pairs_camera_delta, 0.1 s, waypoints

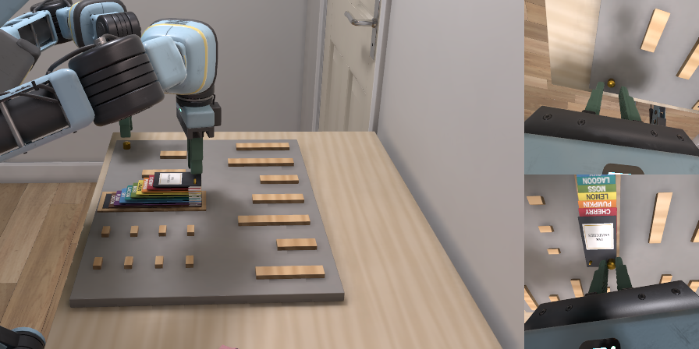R -122 -18 1231, -3 90 43, -28 -42 86, 15. L -287 -98 1430, -1 90 44, 8 44 -89, 28. Base. Camera 1410, 3 -90 -44

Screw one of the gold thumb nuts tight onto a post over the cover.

R: position x=+1 y=+1 z=+0 rotation rx=-1.5 ry=+38.4 rz=+18.1 grip=-6 | L: position x=+0 y=+0 z=+0 rotation rx=-0.7 ry=+0.2 rz=+0.6 | base forward=+0 left=+0 turn_left=+0.0
